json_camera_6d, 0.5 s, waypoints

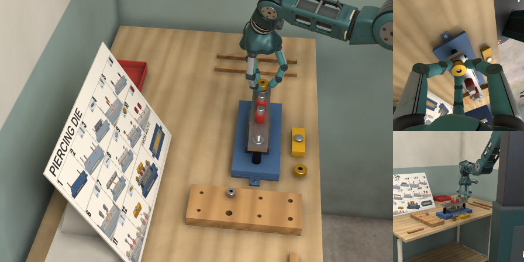R 162 -119 1568, 9 84 53, 43 45 -78, 28, tips 0 -22 151, 20 11 152, -19 11 152. Base. Camera 1849, 0 -76 -66
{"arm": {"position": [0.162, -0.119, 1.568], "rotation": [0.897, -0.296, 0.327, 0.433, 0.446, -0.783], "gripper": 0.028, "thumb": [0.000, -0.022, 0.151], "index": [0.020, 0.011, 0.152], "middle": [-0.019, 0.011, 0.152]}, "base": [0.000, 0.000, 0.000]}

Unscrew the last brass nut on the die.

{"arm": {"position": [0.163, -0.122, 1.566], "rotation": [0.880, 0.315, -0.356, -0.467, 0.434, -0.770], "gripper": 0.045, "thumb": [0.000, -0.033, 0.152], "index": [0.027, 0.015, 0.152], "middle": [-0.028, 0.016, 0.151]}, "base": [0.000, 0.000, 0.000]}
